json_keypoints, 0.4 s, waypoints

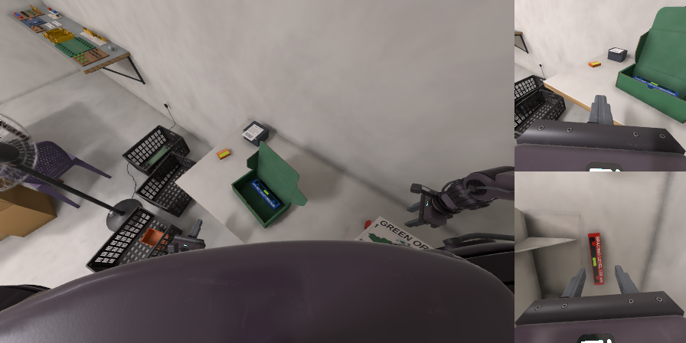R 254 -600 992, 0 1 -100, 81 -58 0, 54. L 323 214 922, 92 -25 -30, -26 -97 0, 0. Base. Head -5 59. Camera 120 -8 1635, 51 -5 -86, -9 -100 0
{"right": {"points": [253.9, -601.0, 1111.8, 223.9, -578.6, 991.8, 284.3, -622.0, 991.7]}, "left": {"points": [213.1, 243.5, 958.3, 320.9, 204.1, 921.9, 326.1, 223.4, 921.8]}, "base": [0.0, 0.0, 0.000], "head": [-0.091, 1.027]}

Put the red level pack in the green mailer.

{"right": {"points": [210.8, -634.2, 1055.8, 180.4, -613.0, 935.7, 241.1, -655.9, 935.8]}, "left": {"points": [212.9, 243.2, 957.1, 321.1, 204.6, 921.1, 326.2, 224.4, 921.0]}, "base": [0.1, -0.1, 0.000], "head": [-0.094, 1.027]}
